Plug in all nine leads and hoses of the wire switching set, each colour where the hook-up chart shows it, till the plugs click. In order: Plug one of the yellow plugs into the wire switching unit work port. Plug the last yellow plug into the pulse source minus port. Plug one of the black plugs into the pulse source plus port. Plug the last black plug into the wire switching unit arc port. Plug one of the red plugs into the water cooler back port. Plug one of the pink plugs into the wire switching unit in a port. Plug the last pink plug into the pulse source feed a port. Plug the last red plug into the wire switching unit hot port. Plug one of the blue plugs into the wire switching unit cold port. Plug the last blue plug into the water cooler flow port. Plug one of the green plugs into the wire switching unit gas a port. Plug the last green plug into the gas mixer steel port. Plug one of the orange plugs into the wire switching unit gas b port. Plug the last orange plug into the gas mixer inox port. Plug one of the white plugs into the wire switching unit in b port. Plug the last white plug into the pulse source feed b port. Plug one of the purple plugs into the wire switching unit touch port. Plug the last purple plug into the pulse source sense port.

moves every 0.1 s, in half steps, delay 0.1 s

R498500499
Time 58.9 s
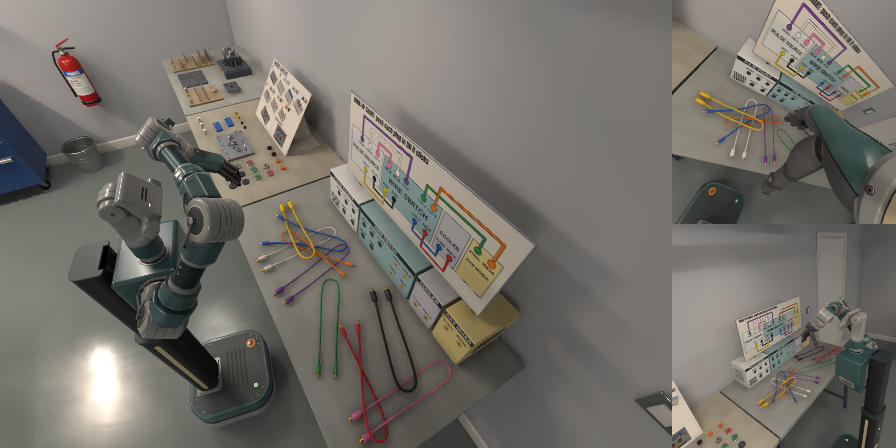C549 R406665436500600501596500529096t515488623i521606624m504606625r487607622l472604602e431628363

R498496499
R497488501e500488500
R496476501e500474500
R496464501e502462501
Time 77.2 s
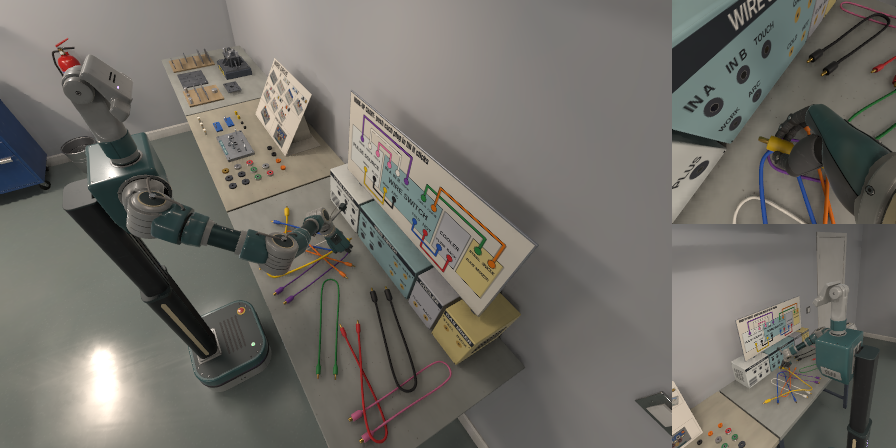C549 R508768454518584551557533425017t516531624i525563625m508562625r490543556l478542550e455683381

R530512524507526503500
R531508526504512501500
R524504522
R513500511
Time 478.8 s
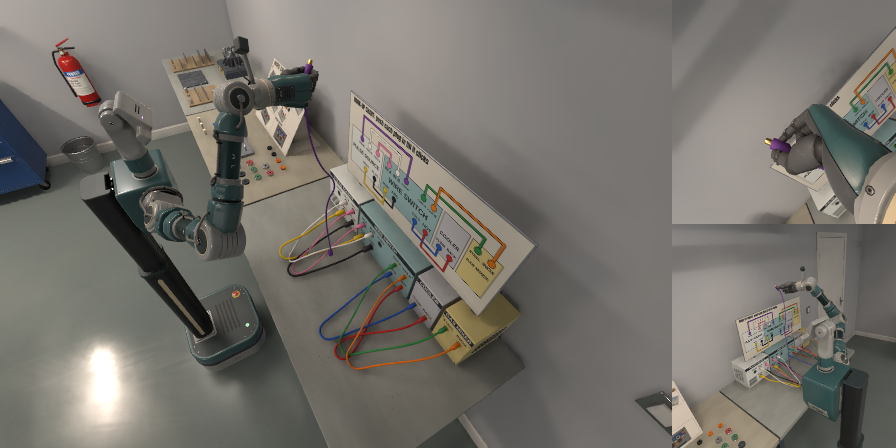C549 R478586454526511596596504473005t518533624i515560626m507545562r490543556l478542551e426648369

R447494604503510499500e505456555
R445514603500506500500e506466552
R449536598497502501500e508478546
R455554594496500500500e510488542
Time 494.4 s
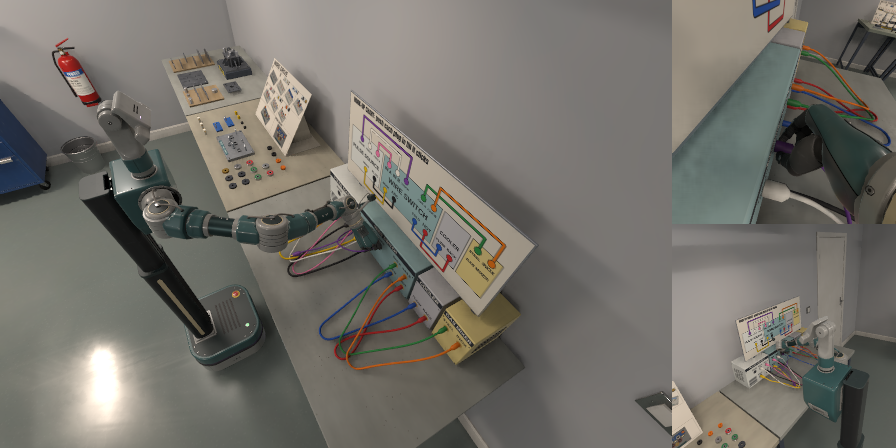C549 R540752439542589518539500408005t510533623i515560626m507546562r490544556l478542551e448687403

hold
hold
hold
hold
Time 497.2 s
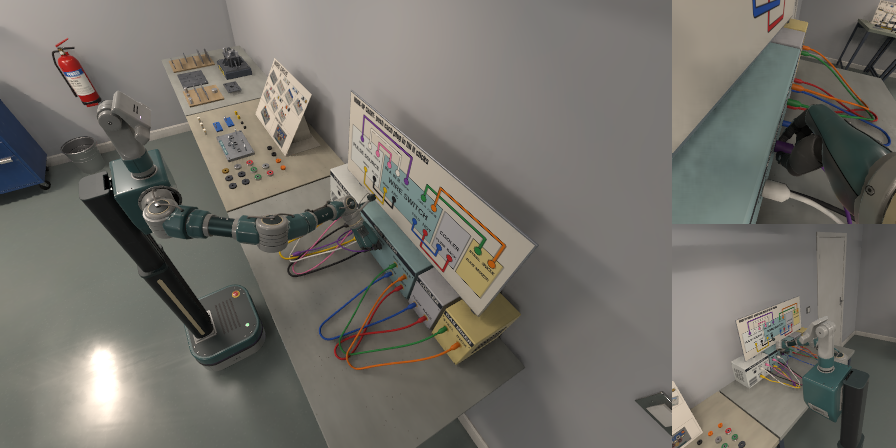C549 R540752439542589518539500408005t510533623i515560626m507546562r490544556l478542551e448687403

hold
hold
hold
hold
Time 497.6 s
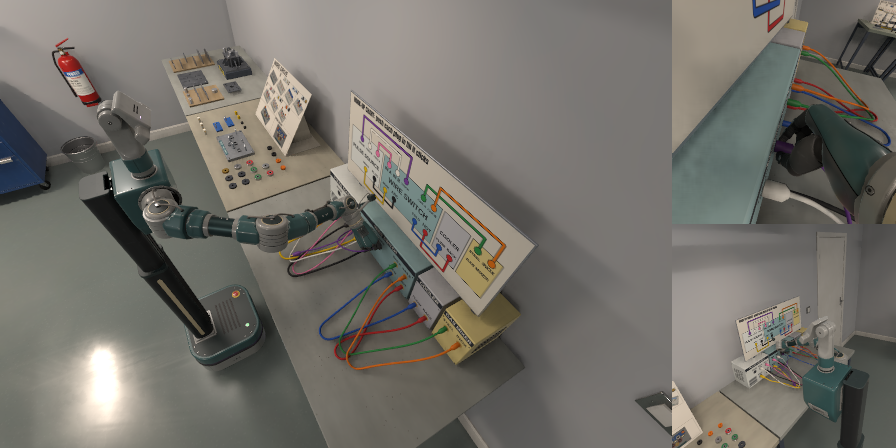C549 R540752439542589518539500408005t510533623i515560626m507546562r490544556l478542551e448687403

hold
hold
hold
hold
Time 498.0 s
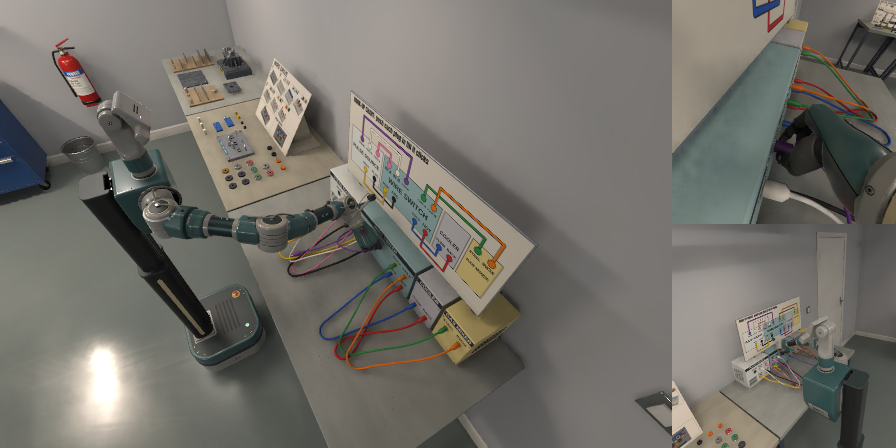C549 R540752439542589518539500408005t510533623i515560626m507546562r490544556l478542551e448687403

hold
hold
hold
hold
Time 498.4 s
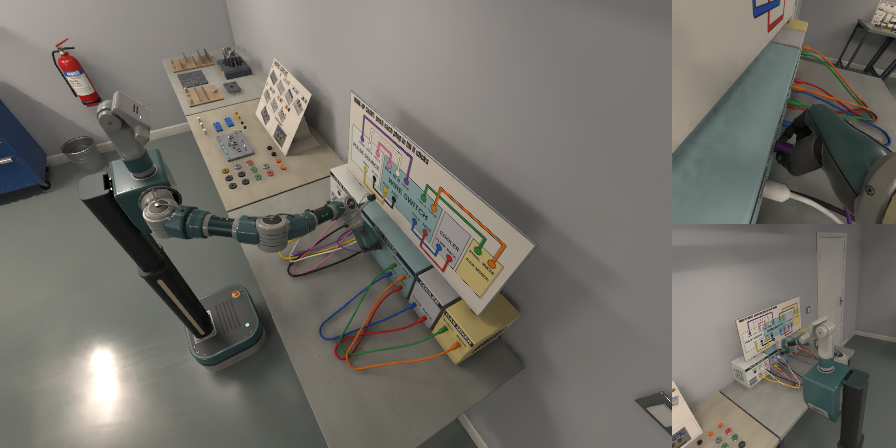C549 R540752439542589518539500408005t510533623i515560626m507546562r490544556l478542551e448687403

hold
hold
hold
hold
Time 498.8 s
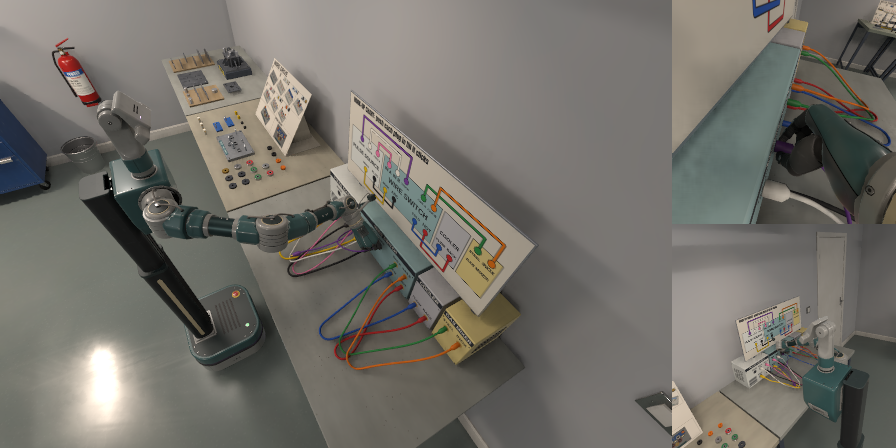C549 R540752439542589518539500408005t510533623i515560626m507546562r490544556l478542551e448687403

hold
hold
hold
hold
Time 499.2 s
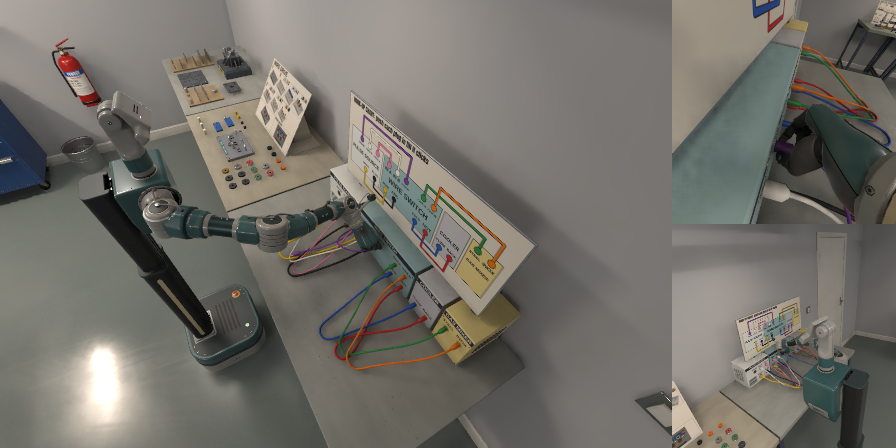C549 R540752439542589518539500408005t510533623i515560626m507546562r490544556l478542551e448687403

hold
hold
hold
hold
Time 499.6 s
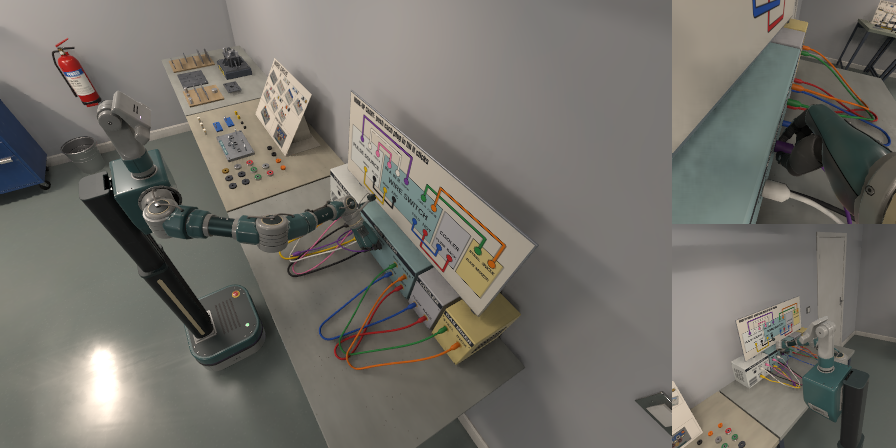C549 R540752439542589518539500408005t510533623i515560626m507546562r490544556l478542551e448687403

hold
hold
hold
hold
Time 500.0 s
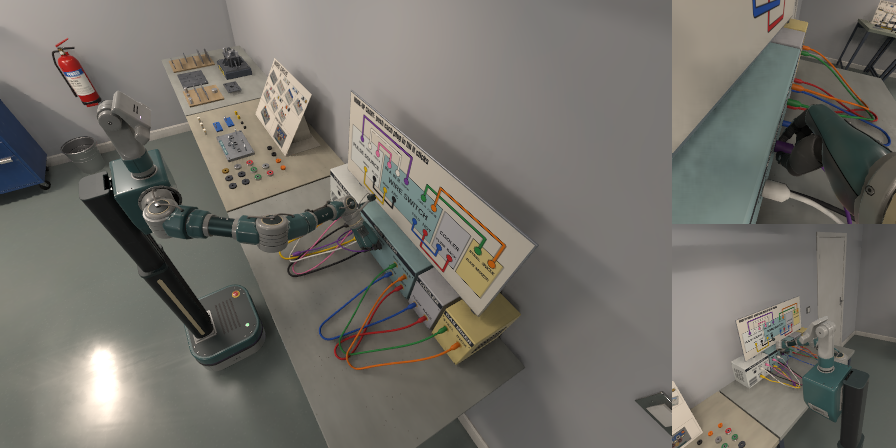C549 R540752439542589518539500408005t510533623i515560626m507546562r490544556l478542551e448687403

hold
hold
hold
hold
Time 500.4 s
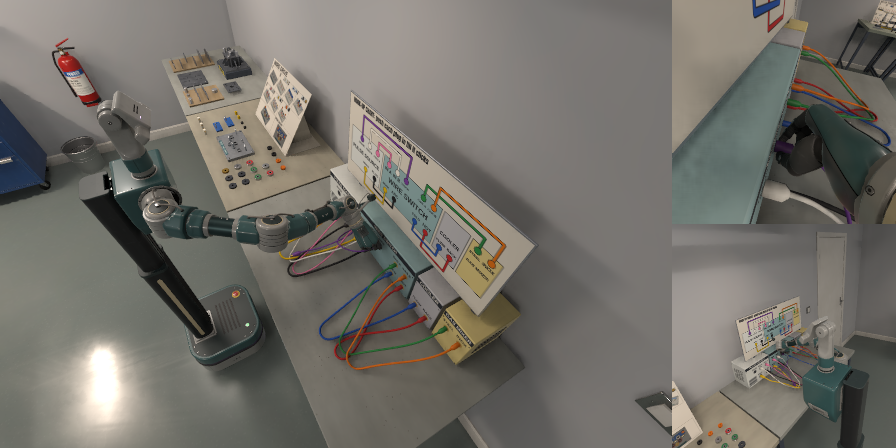C549 R540752439542589518539500408005t510533623i515560626m507546562r490544556l478542551e448687403

hold
hold
hold
hold
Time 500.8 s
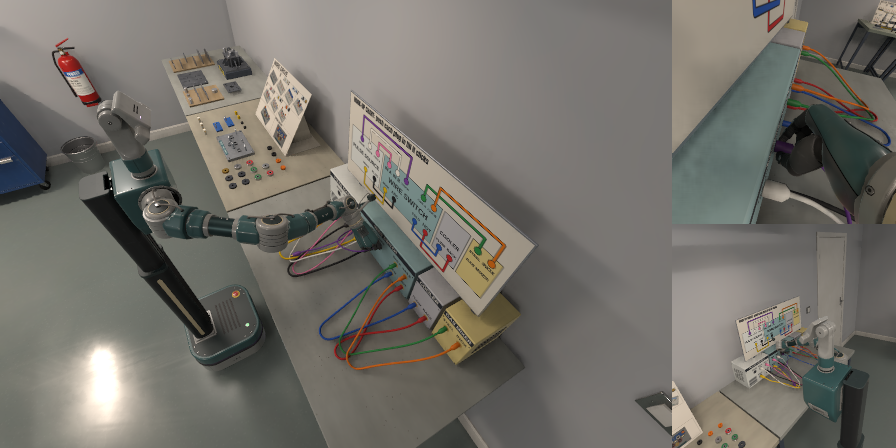C549 R540752439542589518539500408005t510533623i515560626m507546562r490544556l478542551e448687403

hold
hold
hold
hold
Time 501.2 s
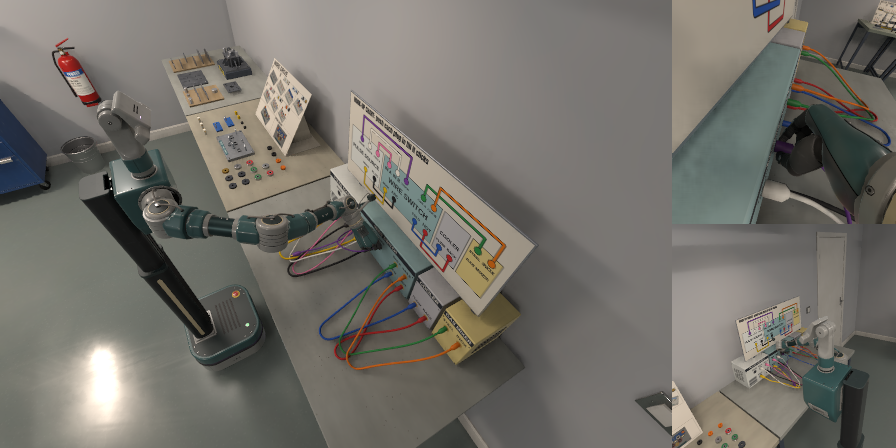C549 R540752439542589518539500408005t510533623i515560626m507546562r490544556l478542551e448687403

hold
hold
hold
hold
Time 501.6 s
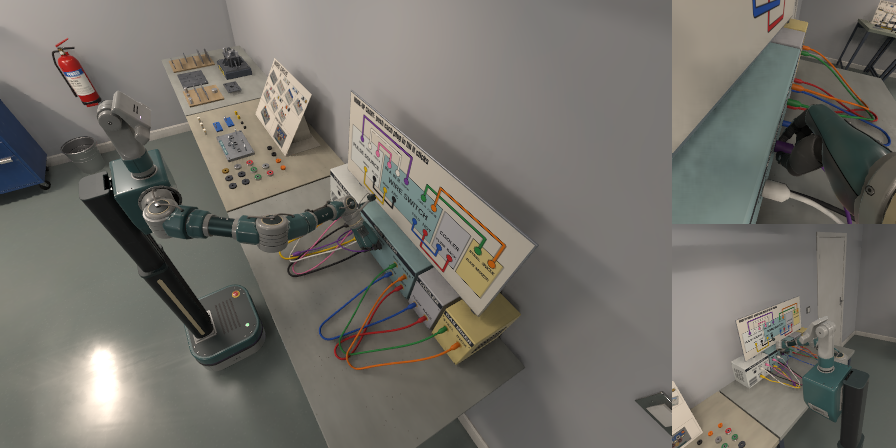C549 R540752439542589518539500408005t510533623i515560626m507546562r490544556l478542551e448687403

hold
hold
hold
hold
